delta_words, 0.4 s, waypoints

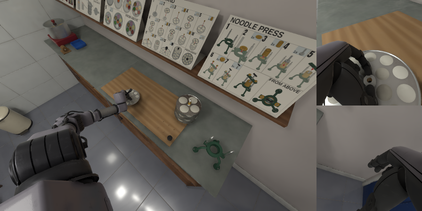R 478 567 -134, 7 99 -11, 89 -1 46, 96, tips 15 -12 123, 26 105 124, 5 106 125, -16 106 122, -40 102 103. L -240 812 616, 37 89 26, 67 -7 -74, 8, tips 15 -30 108, 22 -60 109, 5 -44 63, -12 -42 57, -27 -39 52. Base. Head 56 57. Camera 850, 0 84 55, 100 0 0

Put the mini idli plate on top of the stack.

R right 0t500500500 L right 81 up 70 near 36 cw 14 close 8t501494498i499506497m500499500r500499499l500499499 B500500500
